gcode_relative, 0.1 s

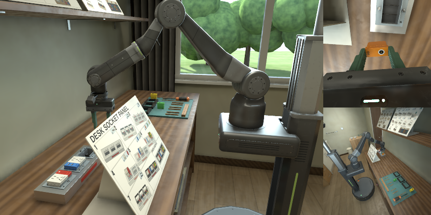R 672 145 132, 0 0 -100, 99 16 0, 49. Base. Camera 216 1038 541, 20 -93 -32, -98 -21 0

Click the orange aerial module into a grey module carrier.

G91 G1 X6.8 Y27.0 Z-2.8 A-0.2 B0.1 C-2.2 S38.8
